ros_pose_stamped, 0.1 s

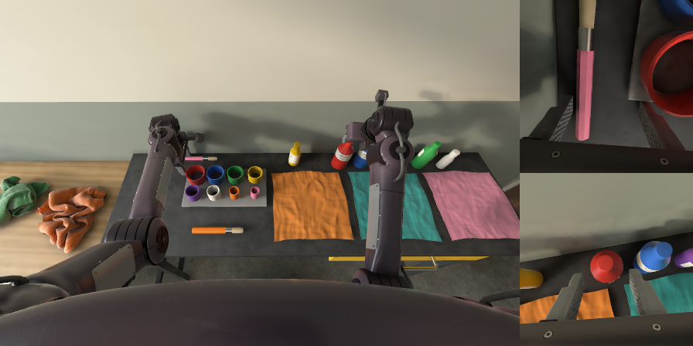R 592 -298 1023, 49 -5 -87, -9 -100 0, 51. L 616 278 866, 7 0 -100, -100 0 -7, 74. Base. Head 0 57. Camera 126 0 1568, 54 0 -84, 0 -100 0
right_pose: {position: {x: 0.5922, y: -0.2982, z: 1.0229}, orientation: {x: 0.965, y: -0.044, z: 0.257, w: 0.012}}
right_gripper: {position: 0.0513}
left_pose: {position: {x: 0.6159, y: 0.2782, z: 0.8661}, orientation: {x: -0.708, y: 0.706, z: -0.025, w: 0.023}}
left_gripper: {position: 0.0742}
base: {forward: 0.0000, left: 0.0000, turn_left: 0.000}
head: {pan: 0.000, tilt: 1.002}

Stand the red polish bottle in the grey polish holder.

right_pose: {position: {x: 0.5922, y: -0.2983, z: 1.0230}, orientation: {x: 0.965, y: -0.044, z: 0.257, w: 0.012}}
left_pose: {position: {x: 0.6160, y: 0.2783, z: 0.8662}, orientation: {x: -0.708, y: 0.706, z: -0.025, w: 0.022}}
left_gripper: {position: 0.0682}
base: {forward: 0.0000, left: -0.0001, turn_left: 0.000}
head: {pan: 0.001, tilt: 1.001}
